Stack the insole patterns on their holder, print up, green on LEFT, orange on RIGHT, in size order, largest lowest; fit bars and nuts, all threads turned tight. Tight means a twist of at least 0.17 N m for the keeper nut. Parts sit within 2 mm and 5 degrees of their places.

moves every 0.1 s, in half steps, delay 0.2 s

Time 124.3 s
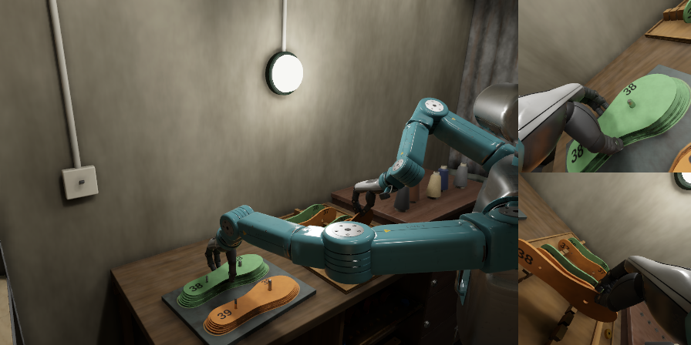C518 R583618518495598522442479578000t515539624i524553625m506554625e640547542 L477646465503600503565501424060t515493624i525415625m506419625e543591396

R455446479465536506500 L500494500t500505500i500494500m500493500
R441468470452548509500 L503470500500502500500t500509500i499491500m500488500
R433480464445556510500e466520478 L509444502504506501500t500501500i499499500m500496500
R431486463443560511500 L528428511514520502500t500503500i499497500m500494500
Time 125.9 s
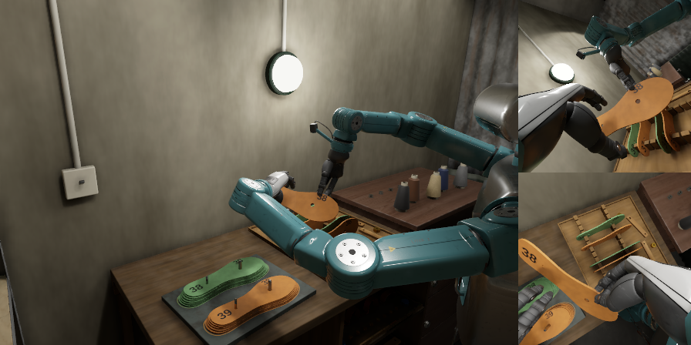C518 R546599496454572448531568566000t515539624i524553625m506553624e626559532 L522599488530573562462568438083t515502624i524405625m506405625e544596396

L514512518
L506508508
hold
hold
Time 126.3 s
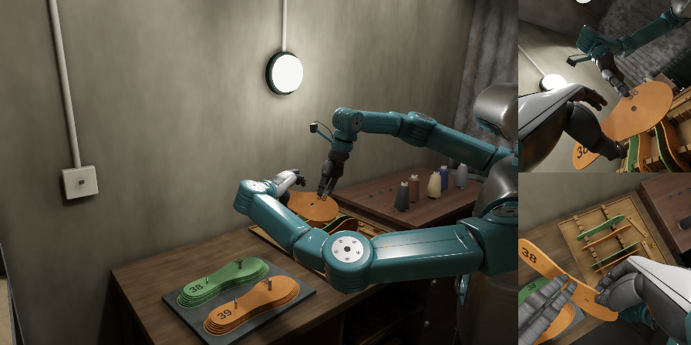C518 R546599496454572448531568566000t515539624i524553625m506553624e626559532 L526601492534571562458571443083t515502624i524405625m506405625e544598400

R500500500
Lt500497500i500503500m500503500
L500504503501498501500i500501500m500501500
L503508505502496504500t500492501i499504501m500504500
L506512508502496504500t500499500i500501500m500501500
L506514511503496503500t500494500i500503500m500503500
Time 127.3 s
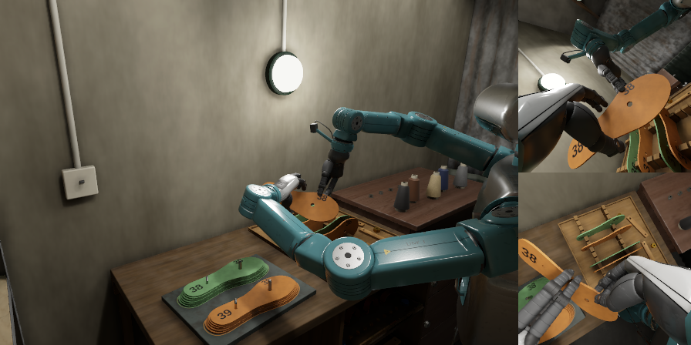C518 R546599496454572448531568566000t515539624i524553625m506553624e626559532 L528605495530570565458571443073t515496625i524408626m506409625e545601399

hold
hold
Lt500499500i500501500m499503500
Lt500497500i500503500m499505500
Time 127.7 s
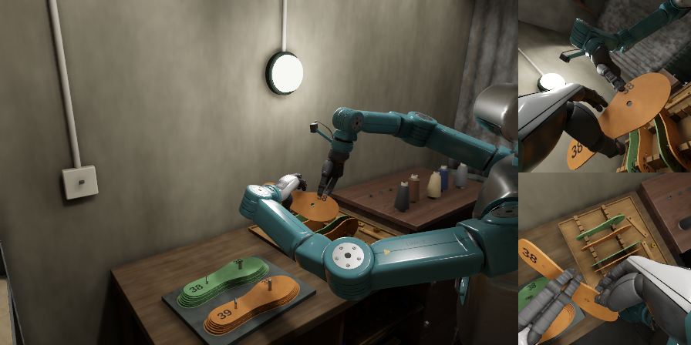C518 R546599496454572448531568566000t515539624i523553625m507553624e626559532 L528605495530570565458571443074t515498625i524409626m507409625e545601399

hold
Lt500497500i500503500m500505500
Lt500497500i500503500m500505500
Lt500497500i500503500m500505500
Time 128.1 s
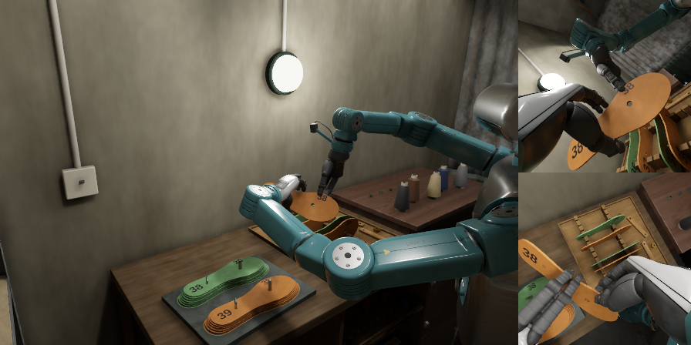C518 R546599496454572448531568566000t515539624i523553625m507553624e626559532 L528605495530570565458571443067t515495625i524412626m506414625e545601399

Lt500497500i500503500m500505500
Lt500497500i500504500m500505500
Lt500496500i500499500m500505500
Lt500498500i500500499m500501500
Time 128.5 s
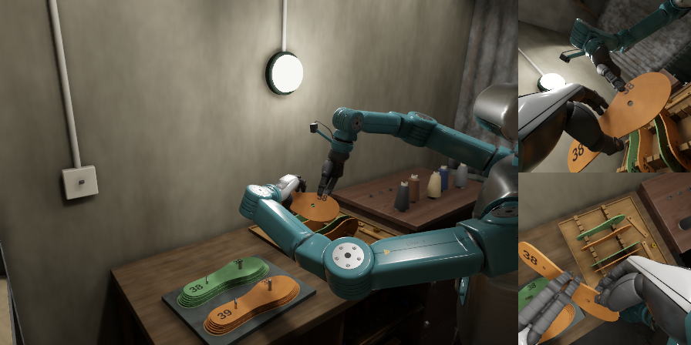C518 R546599496454572448531568566000t515539624i523553625m507553624e626559532 L528605495530570565458571443060t515492625i524415626m506420625e545601399

Lt500491500i500503500m500503499
Lt501485499i499507500m500506498
Lt501485499m500507498
Lt501484498i499508499m500509498
Rm499495498 Lt500488498i500510499m500509499
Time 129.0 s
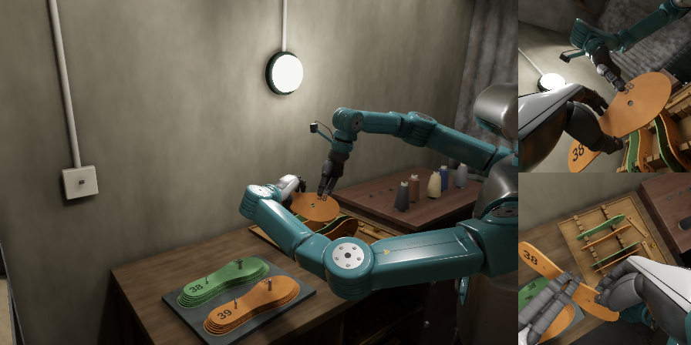C518 R546599496454572448531568566000t515539624i523553625m507553624e626559532 L528605495530570565458571443051t515486625i523417626m506423625e545601399

Lt500490498i500510499m500509499
Lt500496499m500506500
Lt500503501i500504500m500502501
Lt499503501i500503500m500502501
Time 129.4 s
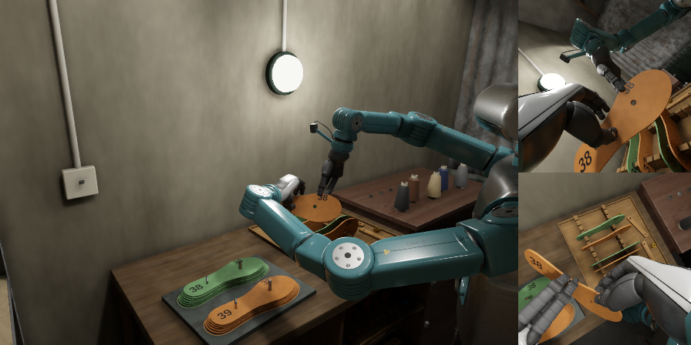C518 R546599496454572448531568566000t515539624i523553626m507553624e626559532 L528605495530570565458571443025t516470622i523427625m506434623e545601399

Lt500501501
Lt500498500i500503500m500502500
Lt500497500m500502500
Lt500496499i500503499
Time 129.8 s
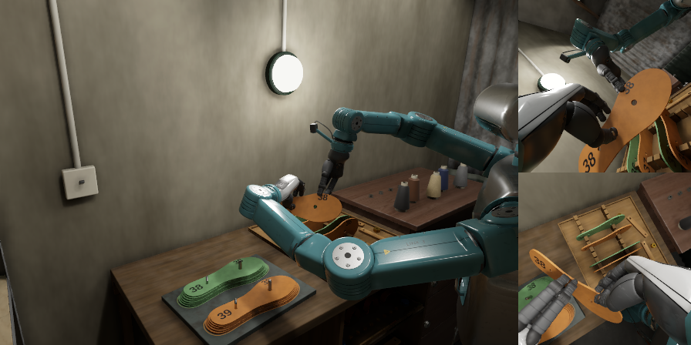C518 R546599496454572448531568566000t515539624i523553626m507553624e626559532 L528605495530570565458571443025t516472623i523429625m506436624e545601399

Rm499496499 Lt500496499i500504499m500502499
Lt500496499
Lt500501500i500501500m500498500
Lt499515503i500489502m500485503
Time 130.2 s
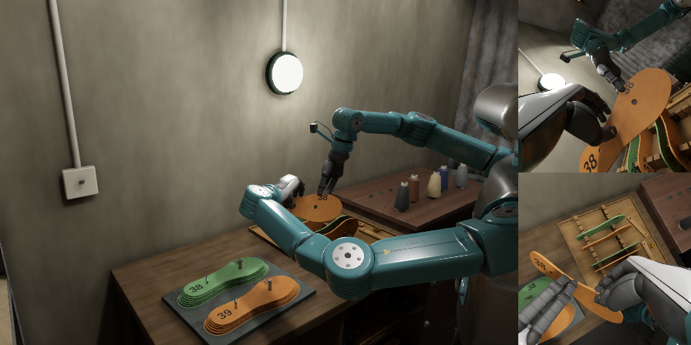C518 R546599496454572448531568566000t515539624i523553626m506553624e626559532 L528605495530570565458571443019t516468622i523431625m506439624e545601399

L499498499t499530503i500479502m500471503
Lt500531501i500477500m500473501
Lt500521499i500481498m500480499
Li500491499
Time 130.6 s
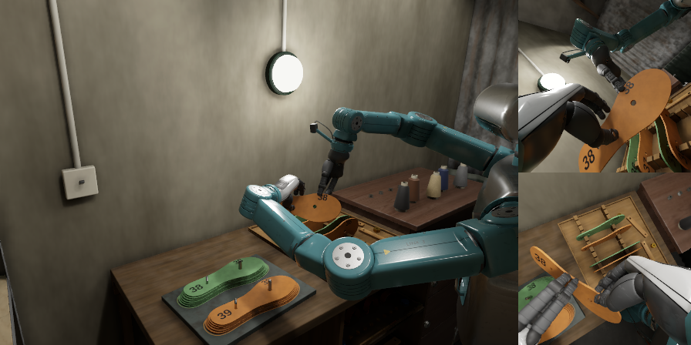C518 R546599496454572448531568566000t515539624i523553626m506553625e626559532 L528604495530570565458571443056t515488626i523416627m506418627e545601399

Li500497500
hold
hold
hold
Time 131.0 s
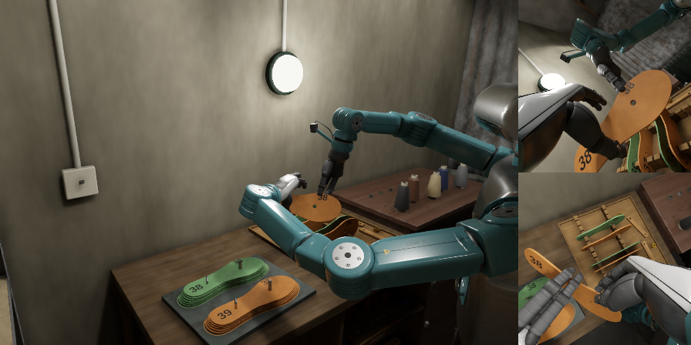C518 R546599496454572448531568566000t515539624i523553626m506553625e626559532 L528604495530570565458571443084t515503624i523404626m506404625e545601399

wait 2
L500500497500498497500
L499500492499498492500
L496500483500496484500
L493502478500492476500
L493502478500492473500e509528481
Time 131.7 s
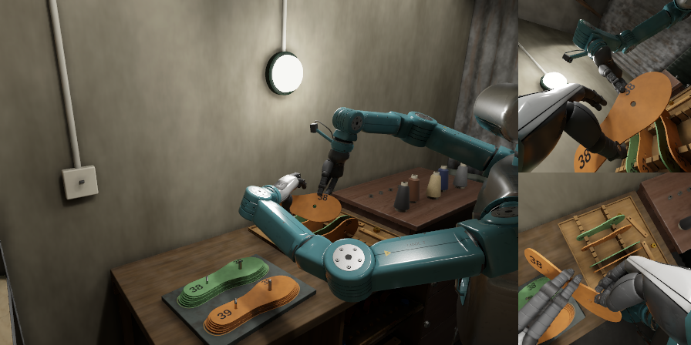C518 R546599496454572448531568566000t515539624i523553626m506553625e626559532 L527604493533568565464573442084t515503624i523404626m506404625e545602397

L494502479500494476500e511532488
L496502486499496483500e509524492
Rt501516494 L500502494499496492500
L503506503
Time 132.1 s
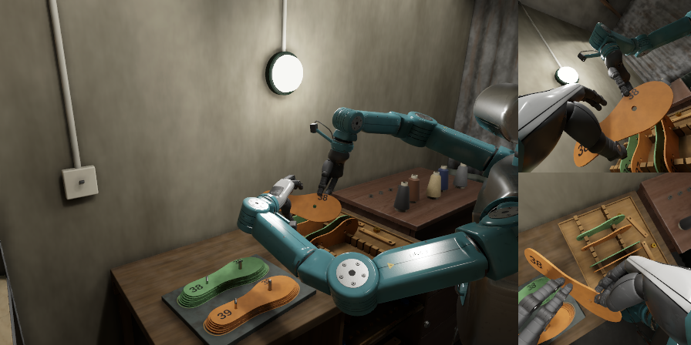C518 R546599496454572448531568566000t515539624i523553626m506553625e626559532 L526604489541562567480577440084t515503624i523404626m506404625e547607394

L505508507
hold
L502502504
hold
